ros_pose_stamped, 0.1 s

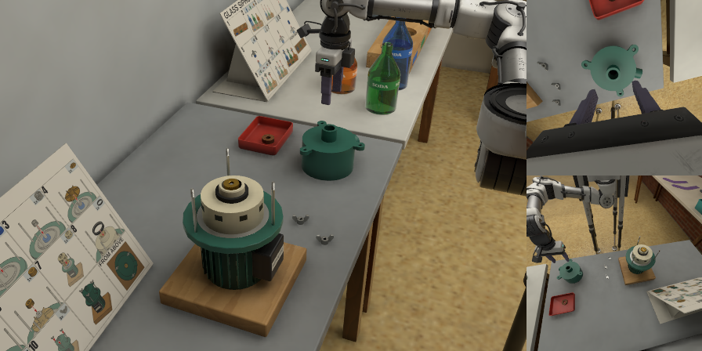R 643 -321 207, 0 -1 -100, -5 -100 1, 62. Base. Camera 296 898 845, 33 -75 -57, -92 -39 -1
pose: {position: {x: 0.6434, y: -0.3209, z: 0.2065}, orientation: {x: 1.000, y: -0.026, z: 0.000, w: 0.005}}
gripper: {position: 0.0623}
base: {forward: 0.0000, left: 0.0000, turn_left: 0.000}

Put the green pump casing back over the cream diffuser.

pose: {position: {x: 0.6423, y: -0.3206, z: 0.1685}, orientation: {x: 0.982, y: -0.191, z: 0.003, w: 0.006}}
